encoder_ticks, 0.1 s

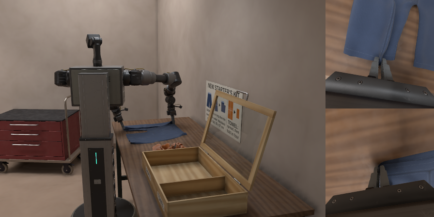R joints 84 57 -119 75 -57 -3 9, 500 -568 25, 3 -13 -99, -98 -20 0, 5. L joints 78 -12 -116 99 -50 -26 116, 338 -137 28, 7 -34 -94, -98 -20 0, 9. Torso joints 791. Base. Camera -2053 -383 717, 98 -3 -22, -4 -100 -1
3003,2691,689,2902,1400,2018,2152,5,2930,1911,726,3177,1483,1755,3370,9,791,0,0,2048

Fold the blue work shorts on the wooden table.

3040,2746,700,2981,1380,1986,2166,0,2964,1922,759,3237,1460,1741,3411,0,792,0,0,2048
